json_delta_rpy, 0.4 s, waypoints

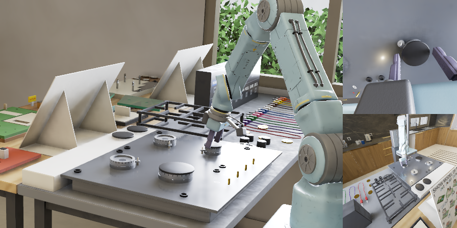R 482 -327 87, 25 -1 -97, 0 -100 1, 64. Base. Camera -151 1263 585, 42 -88 -23, -89 -45 5

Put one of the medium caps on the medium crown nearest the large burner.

{"arm": {"position": {"x": 44.3, "y": 49.3, "z": 29.8}, "rotation": {"roll": 0.1, "pitch": 2.7, "yaw": 11.1}, "grip": 0.92}, "base": {"forward": 0.0, "left": -0.1, "turn_left": 0.0}}
